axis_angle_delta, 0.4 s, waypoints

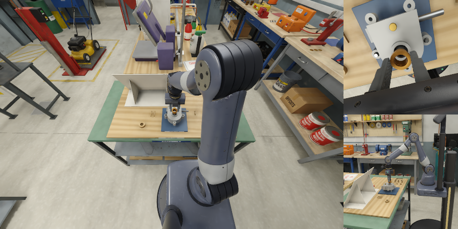R 460 136 147, -1 0 -100, 0 -100 0, 35. Base. Head 0 54. Camera 14 154 714, 58 0 -81, 0 -100 0

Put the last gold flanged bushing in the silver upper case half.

position: 0.1 0.1 -0.2; rotation: -0.71 -0.70 -0.09 0.5; gripper: 0.0
base: -0.1 0.0 0.0
